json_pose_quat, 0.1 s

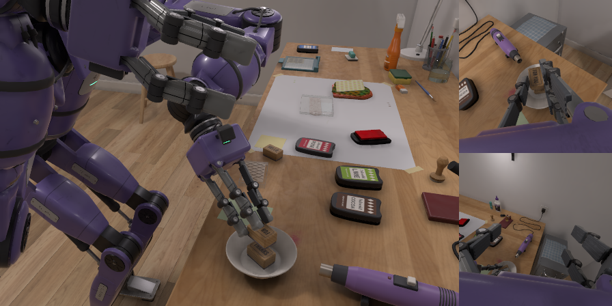R 558 -423 415, 92 21 -32, 22 -98 -1, 128. L 559 -302 96, 62 -46 -64, -60 -80 0, 29. Camera 640 -799 533, -21 83 -52, 97 25 0
{"right": {"position": [0.558, -0.423, 0.415], "rotation": [0.068, -0.808, -0.086, -0.579], "gripper": 0.128}, "left": {"position": [0.559, -0.302, 0.096], "rotation": [0.133, 0.860, -0.286, 0.402], "gripper": 0.029}}

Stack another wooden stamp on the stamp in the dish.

{"right": {"position": [0.558, -0.422, 0.415]}, "left": {"position": [0.560, -0.302, 0.088], "rotation": [0.131, 0.861, -0.284, 0.402], "gripper": 0.001}}
